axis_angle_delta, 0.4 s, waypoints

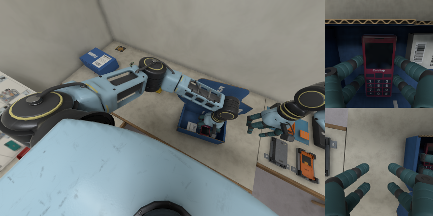R 413 -260 146, -12 -3 -99, -19 98 0, 29, tips 19 -23 131, 19 22 131, -19 23 131, -19 -23 131. L 382 -95 26, 0 1 -100, -16 99 1, 44, tips 19 30 131, 19 -30 131, -19 -30 131, -19 30 131. Base. Head 29 63. Camera 109 28 601, 40 22 -89, 48 -88 0

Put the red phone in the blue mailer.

right position: 0.0 0.0 0.0; gripper: 2.9; thumb: 0.0 0.0 0.0; index: 0.0 0.0 0.0; middle: 0.0 0.0 0.0; ring: 0.0 0.0 0.0
left position: 0.1 0.1 -0.7; rotation: -0.77 -0.64 -0.03 0.2; gripper: 5.1; thumb: 0.0 0.4 0.0; index: 0.0 -0.5 0.0; middle: 0.0 -0.5 0.0; ring: 0.0 0.5 0.0
base: 0.0 0.0 0.0
